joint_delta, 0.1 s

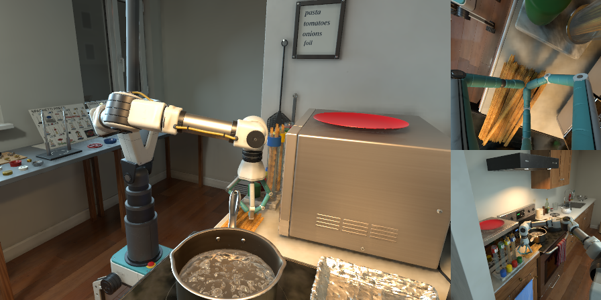R joints 115 36 -120 66 -68 80 -150, 676 -237 913, 0 0 -100, 99 -10 0, 3, tips 0 -9 163, 3 6 166, -6 6 166. Torso joints 277. Base. Camera 949 -994 1384, -41 86 -29, 90 44 2

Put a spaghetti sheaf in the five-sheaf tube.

R510500505498502514500497t500509496i490491490m511491491 B500500500
